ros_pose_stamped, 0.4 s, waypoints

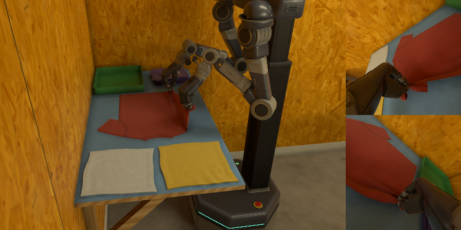R 361 -143 843, -6 0 -100, 100 0 -6, 0, tips 16 39 125, 22 50 126, 2 47 124, -12 47 122, -28 49 109. L 323 138 890, -6 -2 -100, -96 -26 6, 0, tips 16 -39 125, 22 -52 126, 2 -46 125, -12 -47 122, -27 -49 110. Base. Camera 563 1373 1564, -12 -86 -50, -99 14 -1
right_pose: {position: {x: 0.3614, y: -0.1430, z: 0.8431}, orientation: {x: -0.707, y: -0.707, z: 0.022, w: 0.020}}
right_gripper: {position: 0.0000}
right_thumb: {thumb_x: 0.0156, thumb_y: 0.0388, thumb_z: 0.1248}
right_index: {index_x: 0.0224, index_y: 0.0504, index_z: 0.1257}
right_middle: {middle_x: 0.0025, middle_y: 0.0466, middle_z: 0.1244}
right_ring: {ring_x: -0.0125, ring_y: 0.0470, ring_z: 0.1220}
right_little: {little_x: -0.0277, little_y: 0.0492, little_z: 0.1094}
left_pose: {position: {x: 0.3233, y: 0.1383, z: 0.8899}, orientation: {x: 0.793, y: -0.608, z: -0.018, w: 0.027}}
left_gripper: {position: 0.0000}
left_thumb: {thumb_x: 0.0160, thumb_y: -0.0392, thumb_z: 0.1250}
left_index: {index_x: 0.0221, index_y: -0.0519, index_z: 0.1262}
left_middle: {middle_x: 0.0025, middle_y: -0.0462, middle_z: 0.1248}
left_ring: {ring_x: -0.0124, ring_y: -0.0472, ring_z: 0.1219}
left_little: {little_x: -0.0273, little_y: -0.0490, little_z: 0.1095}
base: {forward: 0.0000, left: 0.0000, turn_left: 0.000}

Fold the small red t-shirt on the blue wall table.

right_pose: {position: {x: 0.3728, y: -0.1427, z: 0.8489}, orientation: {x: -0.705, y: -0.706, z: 0.045, w: 0.045}}
right_thumb: {thumb_x: 0.0198, thumb_y: 0.0728, thumb_z: 0.1072}
right_index: {index_x: 0.0183, index_y: 0.0298, index_z: 0.1155}
right_middle: {middle_x: 0.0050, middle_y: 0.0395, middle_z: 0.1212}
right_ring: {ring_x: -0.0125, ring_y: 0.0479, ring_z: 0.1220}
right_little: {little_x: -0.0276, little_y: 0.0492, little_z: 0.1094}
left_pose: {position: {x: 0.3568, y: 0.1389, z: 0.9061}, orientation: {x: 0.743, y: -0.666, z: -0.043, w: 0.046}}
left_thumb: {thumb_x: 0.0190, thumb_y: -0.0746, thumb_z: 0.1072}
left_index: {index_x: 0.0182, index_y: -0.0299, index_z: 0.1159}
left_middle: {middle_x: 0.0046, middle_y: -0.0391, middle_z: 0.1209}
left_little: {little_x: -0.0272, little_y: -0.0489, little_z: 0.1095}
